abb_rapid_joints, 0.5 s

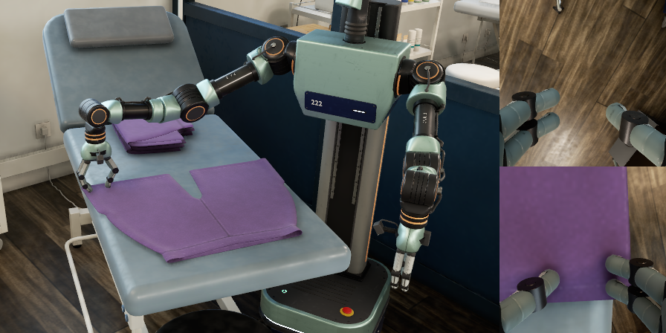R joints 46 41 46 28 -99 12, 540 -611 19, 0 0 -100, 77 -64 0, 39, tips 0 -29 145, 12 27 146, -12 27 146. L joints 55 12 58 7 -113 -5, 646 344 80, 0 0 -100, -100 -3 0, 39, tips 0 29 145, 12 -28 146, -12 -28 146. Torso joints 539. Base. Camera 1887 497 913, -82 -37 -43, -43 90 5
T_ROB_R: MoveAbsJ [46.2,41.4,45.6,27.6,-98.5,11.8], vmax, fine, tool0;
T_ROB_R: g_MoveTo 39.1;
T_ROB_R: Set_thumb [0.0,-28.8,145.3];
T_ROB_R: Set_index [11.5,27.4,146.2];
T_ROB_R: Set_middle [-11.5,27.4,146.2];
T_ROB_L: MoveAbsJ [54.5,11.9,57.9,7.4,-112.6,-5.0], vmax, fine, tool0;
T_ROB_L: g_MoveTo 39.4;
T_ROB_L: Set_thumb [0.0,28.9,145.3];
T_ROB_L: Set_index [11.5,-27.6,146.3];
T_ROB_L: Set_middle [-11.5,-27.6,146.3];
Set_torso [539.2];
Set_base [0.0,0.0,0.0];

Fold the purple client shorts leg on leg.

T_ROB_R: MoveAbsJ [46.3,41.3,45.1,27.5,-98.2,11.7], vmax, fine, tool0;
T_ROB_R: g_MoveTo 39.5;
T_ROB_R: Set_thumb [0.0,-29.1,145.4];
T_ROB_R: Set_index [11.5,27.7,146.3];
T_ROB_R: Set_middle [-11.5,27.7,146.3];
T_ROB_L: MoveAbsJ [54.6,11.9,57.7,7.3,-112.5,-5.0], vmax, fine, tool0;
T_ROB_L: g_MoveTo 39.6;
T_ROB_L: Set_thumb [0.0,29.2,145.3];
T_ROB_L: Set_index [11.5,-27.8,146.2];
T_ROB_L: Set_middle [-11.5,-27.8,146.2];
Set_base [0.1,-0.1,0.0];
